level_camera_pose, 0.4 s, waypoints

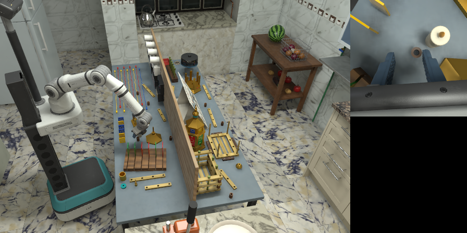R -260 1293 1356, -34 89 30, 66 0 76, 42. Base. Camera 1369, 0 64 77, 100 0 0
R435823589466589530566500576042 B500500500

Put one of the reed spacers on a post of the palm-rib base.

R436825592477589539586500551042
